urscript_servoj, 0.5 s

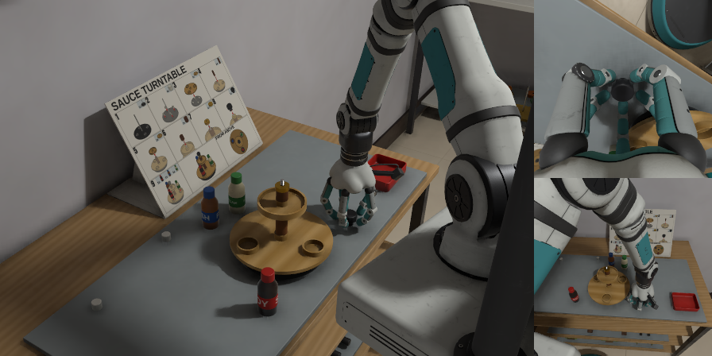R joints 28 44 112 -1 24 -103, 480 -221 38, 0 -1 -100, 24 97 -1, 44, tips 0 -31 146, 29 -9 147, 17 24 146, -17 24 146, -29 -9 146. Torso joints 748. Base. Camera -256 758 931, 60 -58 -55, -70 -72 0
servoj([0.4825, 0.7626, 1.9577, -0.0108, 0.4183, -1.8058])
rq_move(184)
set_thumb([0.000, -0.031, 0.146])
set_index([0.029, -0.009, 0.147])
set_middle([0.017, 0.024, 0.146])
set_ring([-0.017, 0.024, 0.146])
set_little([-0.029, -0.009, 0.146])
set_torso([0.748])
set_base([0.000, 0.000, 0.0000])

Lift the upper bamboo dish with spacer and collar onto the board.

servoj([0.4856, 0.7110, 1.9767, 0.0086, 0.4489, -1.8179])
rq_move(178)
set_thumb([0.000, -0.033, 0.146])
set_index([0.032, -0.010, 0.147])
set_middle([0.019, 0.026, 0.146])
set_ring([-0.020, 0.027, 0.146])
set_little([-0.031, -0.011, 0.146])
set_base([0.000, 0.000, -0.0001])
